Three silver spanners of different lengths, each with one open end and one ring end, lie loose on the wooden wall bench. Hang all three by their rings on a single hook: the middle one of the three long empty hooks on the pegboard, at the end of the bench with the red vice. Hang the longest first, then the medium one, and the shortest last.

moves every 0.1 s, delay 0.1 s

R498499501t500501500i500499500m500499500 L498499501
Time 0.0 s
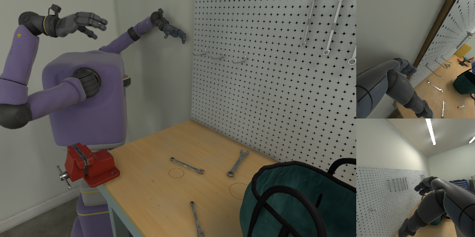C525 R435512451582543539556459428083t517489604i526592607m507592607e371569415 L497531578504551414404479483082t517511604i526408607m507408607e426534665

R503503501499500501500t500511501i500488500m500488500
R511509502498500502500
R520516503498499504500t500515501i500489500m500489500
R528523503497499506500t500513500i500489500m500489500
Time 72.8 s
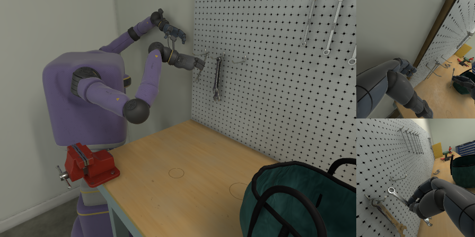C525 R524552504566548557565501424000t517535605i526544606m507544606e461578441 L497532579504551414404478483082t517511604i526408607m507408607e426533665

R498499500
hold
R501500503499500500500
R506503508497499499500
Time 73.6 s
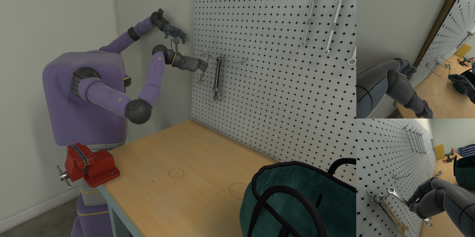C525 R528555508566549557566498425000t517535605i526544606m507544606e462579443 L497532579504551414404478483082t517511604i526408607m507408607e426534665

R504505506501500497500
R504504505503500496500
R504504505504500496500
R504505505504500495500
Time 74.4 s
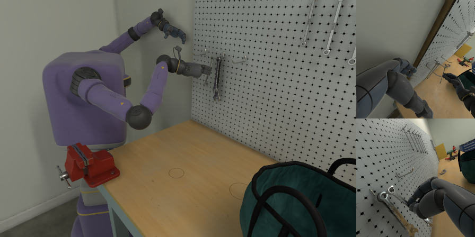C525 R533560512571535561566497425000t517535605i526544606m507544606e462586445 L497532579504551414404478483082t517511604i526408607m507408607e426533665

R505504507506500492500
R508504508508500490500
R508504508509500490500
R507504508508500491500
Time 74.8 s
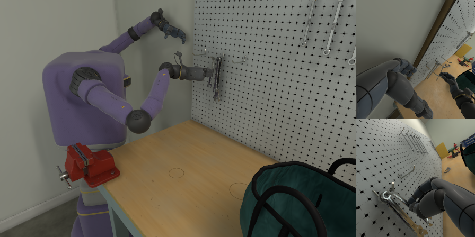C525 R536562515575519564565497424000t517535605i526544606m507544606e461591446 L497532579504551414404478483082t517511604i526408607m507408607e426533665

R505503506506500493500
R504501505503500495500
R503500504501500497500
hold
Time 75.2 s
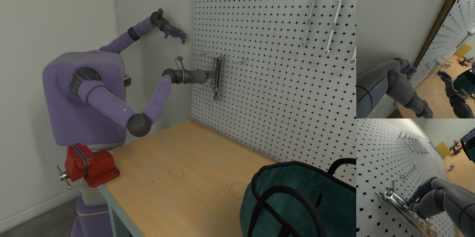C525 R539563518576507565565496424000t517535605i526544606m507544606e461596449 L497532579504551414404478483082t517511604i526408607m507408607e426533665

hold
hold
Rt503519491i500488493m500495497
R498500500t501502498i500504498m500507500
Rt500481501i500522501m500524501
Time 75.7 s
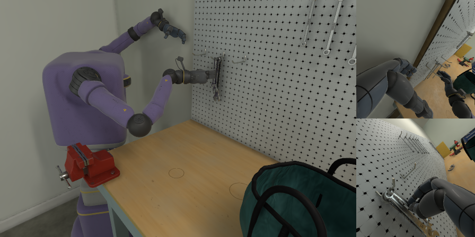C525 R539563518576507565565496424000t517535605i526544606m507544606e461596449 L497532579504551414404478483082t517511604i526408607m507408607e426533665

Rt500472502i500527501m500528501
R499498500t499473502i500523501
hold
hold
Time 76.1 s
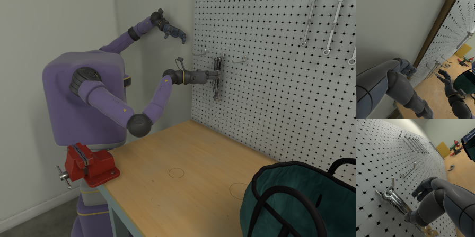C525 R539563518576507565565496424044t517511606i526571607m507571607e461597449 L497532579504551414404478483082t517511604i526408607m507408607e426533665

hold
hold
hold
hold
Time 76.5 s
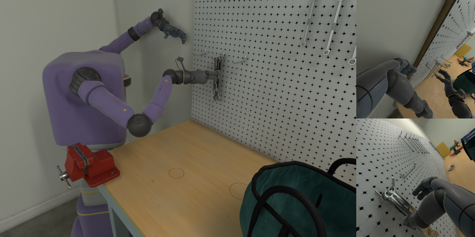C525 R540563518576507565565496424050t516507606i526573607m507573607e461597449 L497532579504551414404478483082t517511604i526408607m507408607e426533665

R498499500
R494499496
R487499490
R479498482501500500500e487497479
